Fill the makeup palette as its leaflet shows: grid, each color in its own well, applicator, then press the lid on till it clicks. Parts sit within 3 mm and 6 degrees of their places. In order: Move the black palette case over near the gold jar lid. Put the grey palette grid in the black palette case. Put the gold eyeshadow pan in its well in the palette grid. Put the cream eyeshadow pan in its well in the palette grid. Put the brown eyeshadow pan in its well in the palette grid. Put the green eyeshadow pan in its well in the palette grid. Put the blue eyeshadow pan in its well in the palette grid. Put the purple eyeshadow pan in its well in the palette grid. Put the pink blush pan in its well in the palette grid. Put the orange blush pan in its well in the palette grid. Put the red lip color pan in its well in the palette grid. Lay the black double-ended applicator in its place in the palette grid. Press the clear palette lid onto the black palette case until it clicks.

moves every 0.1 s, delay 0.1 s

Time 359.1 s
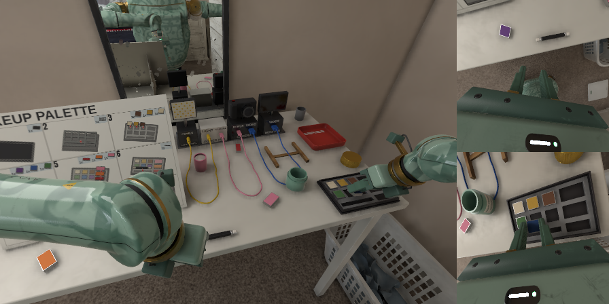C538 R590611353477586545597515520025e634545266 L481599300506596529598500481029e406539280

R499506505
R500505502
R501503501
R501501501
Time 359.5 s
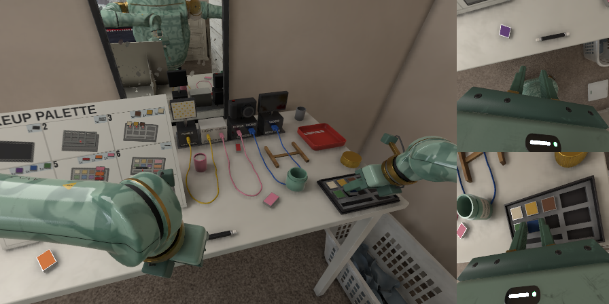C538 R589613355477586545597515520025e633549267 L481599300506596529598500481029e406539280

R501500502
R501499502
R501499502
R502500501501500500500
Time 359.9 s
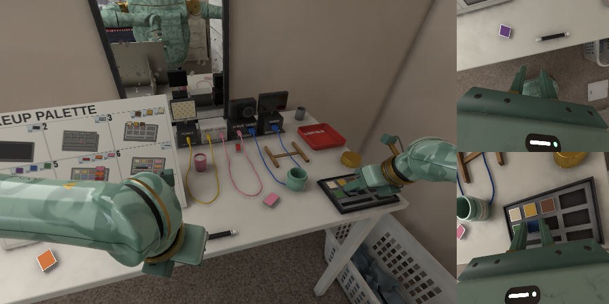C538 R590614356477586545597515520025e633550268 L481599300506596529598500481029e406539280

R502501500504501500500
R500501499507501500500
R499500498
R500499498502500500515
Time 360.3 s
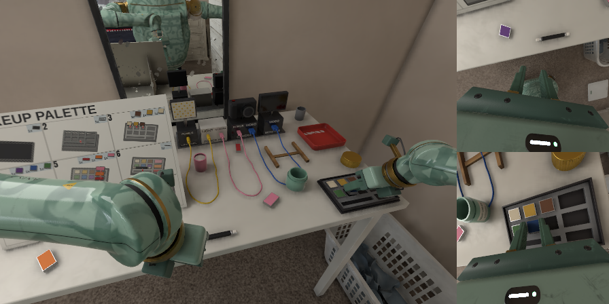C538 R590614357477584550597514520025e633548267 L481599300506596529598500481029e406539280

R500500499500500500504
R500499500500500500500
R500495500
R500489500
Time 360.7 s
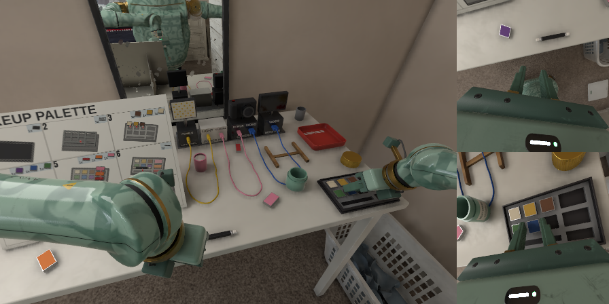C538 R590614356478583551597514520029e634548266 L481599300506596529598500481029e406539280

R499480500
R500472500
R500468500
R500469499
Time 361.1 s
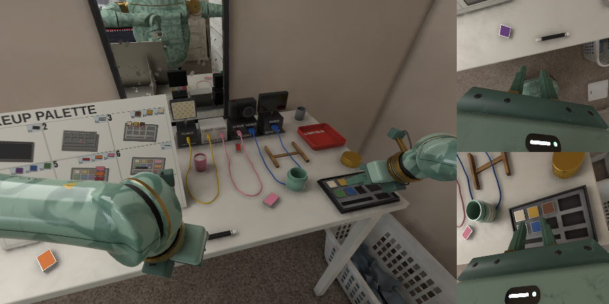C538 R590607356478583551597514520029e634544265 L481599300506596529598500481029e406539280

R500480499
R500492500
hold
hold
